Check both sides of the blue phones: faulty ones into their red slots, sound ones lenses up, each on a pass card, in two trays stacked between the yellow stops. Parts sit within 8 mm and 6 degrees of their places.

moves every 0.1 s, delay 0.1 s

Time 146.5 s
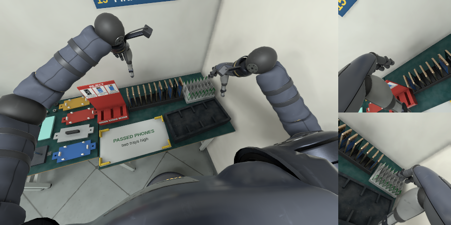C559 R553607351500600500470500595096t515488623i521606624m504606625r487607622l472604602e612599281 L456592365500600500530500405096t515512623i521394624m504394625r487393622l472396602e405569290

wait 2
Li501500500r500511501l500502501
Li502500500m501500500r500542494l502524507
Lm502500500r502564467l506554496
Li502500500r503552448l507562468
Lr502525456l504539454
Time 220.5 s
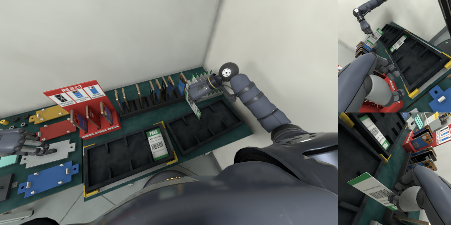C559 R525635343492597525406501465000t515543624i517554625m506545563r490542556l478542551e601606287 L381616277516599506403517481027t515474625i523432625m506432625r490460566l479461560e364552200

R453501461501500498500
R453500461501500498500
R452500460500500498500
R452500460500499498500e465520501
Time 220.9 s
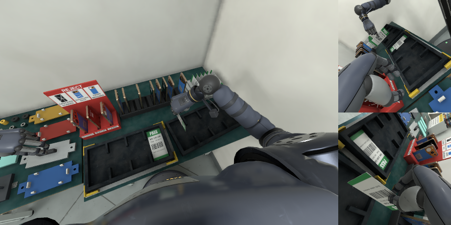C559 R505635326496597526406505465000t515543624i517554625m506545563r489542556l478542551e592613288 L381616277516599506403517481027t515474625i523432625m506432625r490460566l479461560e364552200

R453500462501499498500e461521500
R452501461501500498500e457520499
R451501460501500498500e454519498
R452501460501500498500e452516495
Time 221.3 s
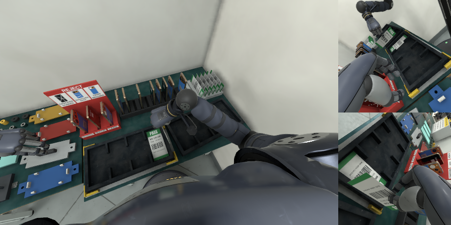C559 R484635309499596527407509465000t515543624i517554625m506545563r489542556l478542551e573622287 L381617277516599506403517481027t515474625i523432625m506432625r490460566l479461560e364552200

R455502462e455513493
R463503469e463510492
R472504476500500500500e473506492
R483504485e485502497
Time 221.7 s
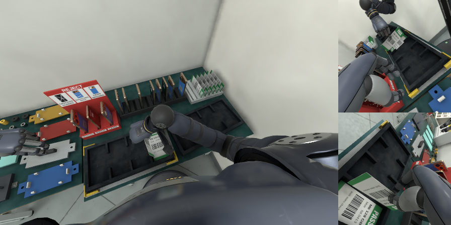C559 R468636295500596528407511465000t515543624i517554625m506545563r489542556l478542551e557626284 L381616277516599506403517481027t515474625i523432625m506432625r490460566l479461560e364552200

R491503492e494499503
R497502497e499499504
R499500499
hold
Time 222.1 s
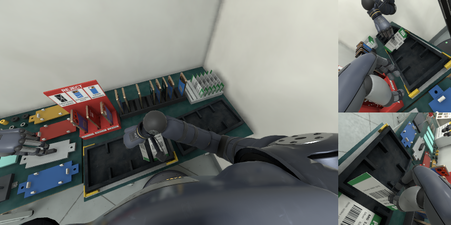C559 R466637293500596528407510465000t515543624i517554625m506545563r489542556l478542551e555626285 L381616277516599506403517481027t515474625i523432625m506432625r490460566l479461560e364552200

hold
R502504501499501503500
R503510502499503506500
R506516503498504507500
R508519503498503507500
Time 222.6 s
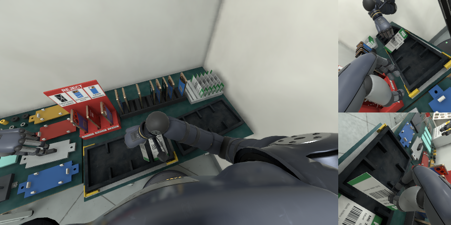C559 R466640293496596527406505467000t515543624i517554625m506545563r489542556l478542551e561627281 L381616277516599506403517481027t515474625i523432625m506432625r490460566l479461560e364552200

R506517502499502504500
R503512501t501507498i501492497r500501500
Rt500502499i500497499
R499501499t500499500i500501500r500499500
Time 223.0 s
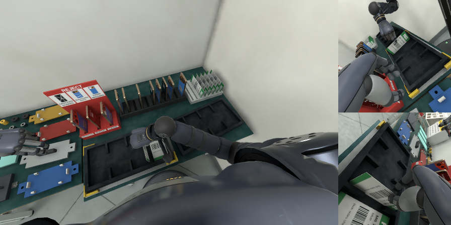C559 R468646294492596525405500470000t515542624i516553625m506545563r490543556l478542551e566627278 L380616277516599506403517481027t515474625i523432625m506432625r490460566l479461560e364552200

R494503497t500498500i500502500r500499500
R488507495t500497500i500504500
R485509494t500496500i499504500
R483507494t500492500i499507500m500498503r500500503l501498502
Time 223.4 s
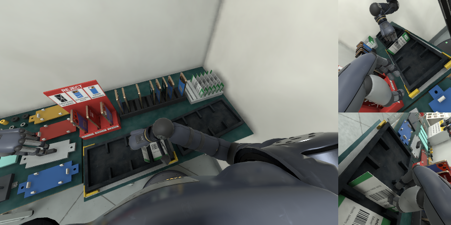C559 R465648293492596525405500470000t515540624i516556625m506545563r490542556l478542551e563628277 L380616277516599506403517481027t515474625i523432625m506432625r490460566l479461560e364552200

R482503493t500492500m500499507r500499504l500499502
R482499493m500499505r500499507l501498505
R488499496m500500503l500500504
Rm500500502r500500504l500499503
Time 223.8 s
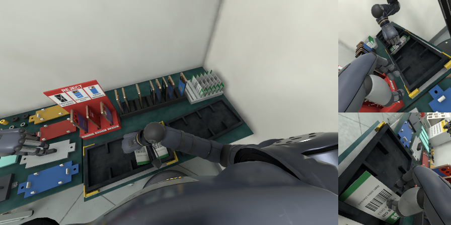C559 R457649290492596525405500470006t515532624i516563625m507543568r490540562l478540555e556629277 L381616277516599506403517481027t515474625i523432625m506432625r490460566l479461560e364552200

R500499500m500500502r500500502l500500502
R501499500500500501500m500500502r500500502
Rm500500502r500500502l501500502
Rm500500502
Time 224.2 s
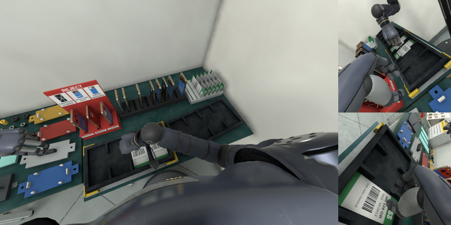C559 R457649290491596525405499470007t515531624i516563625m507543570r490540565l478540558e556629277 L381616277516599506403517481027t515474625i523432625m506432625r490460566l479461560e364552200

Rm500500502
R501497501m500500502l500500501
R504494503499500500500t500502500i500498500m500501502
R513491511498500499500
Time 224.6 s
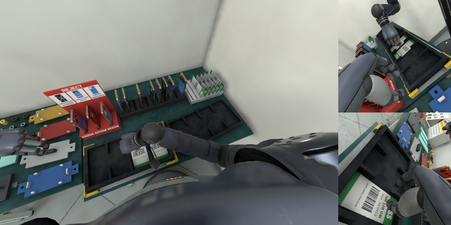C559 R458648291491596525405499470007t515531624i516563625m507543573r490541566l478539559e557629277 L381616277516599506403517481027t515474625i523432625m506432625r490460566l479461560e364552200

R523489520496500499500
R534490531495499498500t500502499i500498499e525490517
R543492539494499498500t500499500i500501500e532487519
R548493543493499498500t500503499i500497499r500500499e536484520
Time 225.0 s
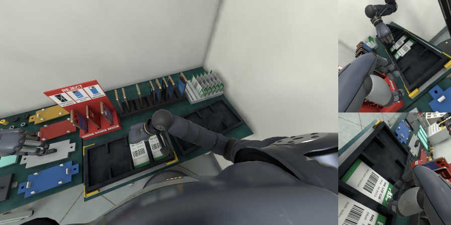C559 R471644302493598518405499469003t515534623i516560625m507544574r490541566l478539559e567625284 L381617277516599506403517481027t515474625i523432625m506432625r490460566l479461560e364552200

R549493544493499498500t501507499i501493499m500500497r500500497l501500498e536482519
R549494544494499498500t501510497i501490497e534481516
R548494543496500498500i501493498m500500497r500500497l501500497
R548495542497500499500t499494502i499506502m499500502r500500502l500500502
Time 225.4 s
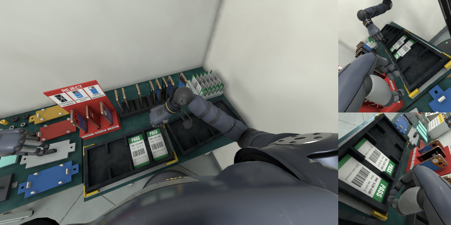C559 R492641321496599510405499468000t516541622i517553623m507544571r490540563l479540557e582617291 L381616277516599506403517481027t515474625i523432625m506432625r490460566l479461560e364552200

R549495543498499500500r500500502l500500502
R549494543i499507502
R549494543m500500501r500500501
R549494542501499500500e517484506
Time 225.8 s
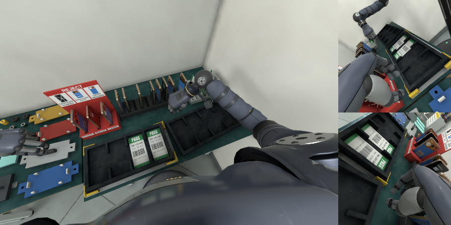C559 R513639339495600508406498467004t515534624i516560625m506544574r490540565l479540559e593608295 L381616277516599506403517481027t515474625i523432625m506432625r490460566l479461560e364552200

R549494542502499501500
R548495541504499502500
R547496542505499502500
R541498545505500502500
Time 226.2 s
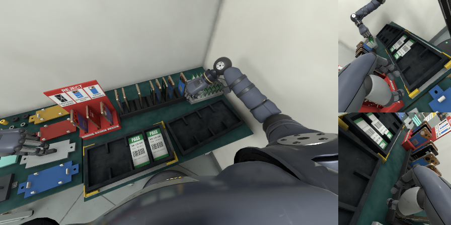C559 R533637358492599513406497466004t515533624i516561625m506544574r490540566l479540559e598602298 L381616277516599506403517481027t515474625i523432625m506432625r490460566l479461560e364552200

R534501548506500502500
R523505551506499502500
R514508554506499502500
R507509551505499501500
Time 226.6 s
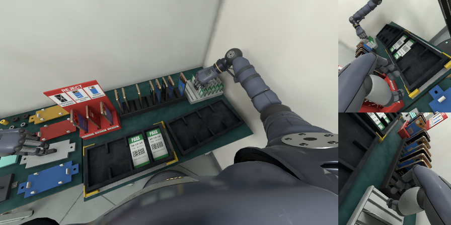C559 R544638380488597520407496465004t515533624i516561625m506544574r490540566l479540559e592597308 L380616277516599506403517481027t515474625i523432625m506432625r490460566l479461560e364552200

R505509544503500500500
R503506531
R501503517
R500501507
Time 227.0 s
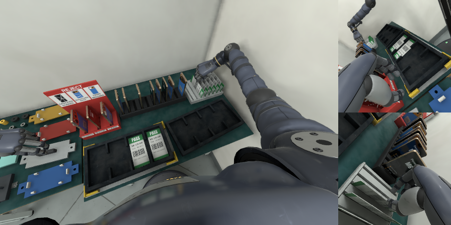C559 R546641394487597522407496464004t515533624i516561625m506544574r490540566l479540559e581591318 L381616277516599506403517481027t515474625i523432625m506432625r490460566l479461560e364552200

R500500502
hold
hold
R499505501
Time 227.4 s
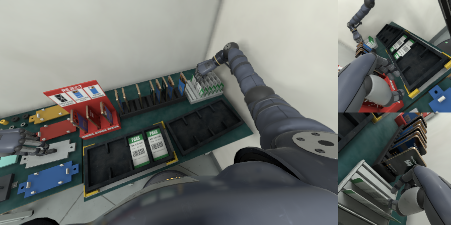C559 R546641395488597523407496464004t515533624i516561625m506544574r490540566l479540559e580591319 L381616277516599506403517481027t515474625i523432625m506432625r490460566l479461560e364552200

R499509502
R498515502
R498518502t500505500i500497500
R499515502t500506500i500496500
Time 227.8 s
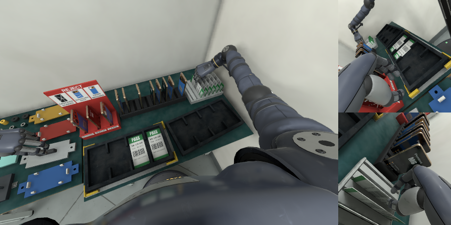C559 R545647395488597523407497465003t515534624i516560625m506544574r490540566l479540559e577591320 L381616277516599506403517481027t515474625i523432625m506432625r490460566l479461560e364552200

R499510501501500500500i500496500
R500505500t500505500i500495500
Rt500505500i500495500
Ri501495500
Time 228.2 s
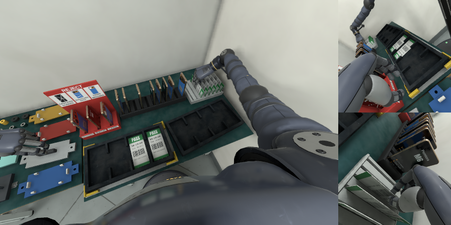C559 R545650396488596524407497464000t515540625i516555626m506544574r490540566l479540559e576592320 L381616277516599506403517481027t515474625i523432625m506432625r490460566l479461560e364552200

Rt500503499i500498499
Rt501506497i501494497m500500499r500500499l500500499
Rt501511496i502490496m500500497r500500497l500500497
Rt501511496i502489496
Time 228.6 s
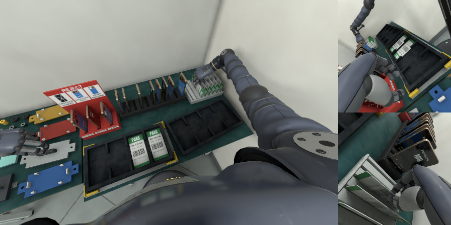C559 R545650396488596524407497464000t515542624i516554625m506544573r490540565l479540558e576592320 L381616277516599506403517481027t515474625i523432625m506432625r490460566l479461560e364552200

R500497500m500500497r500500497
R500492499m500500497r500500497l501501498
R499483498m500500497l501501498
R498475494m500500497r500500497l501501498
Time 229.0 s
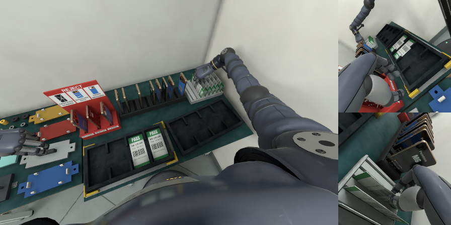C559 R545646395488596524407497465000t515542624i517553625m506544569r490540561l479540555e578592319 L381616277516599506403517481027t515474625i523432625m506432625r490460566l479461560e364552200

R496473483
R496476468m500500497r500501497l500500498
R496484452
R496491441
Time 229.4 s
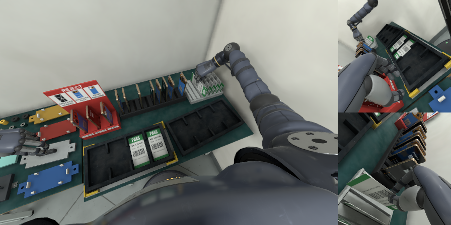C559 R543636383488596524407497465000t515542624i517553625m506544566r490541558l479541553e590597309 L381616277516599506403517481027t515474625i523432625m506432625r490460566l479461560e364552200

R493495437m500500497r500501498l500501498
R488497438e533505459
R477498444
R465499450t502510496m500501499r499501499
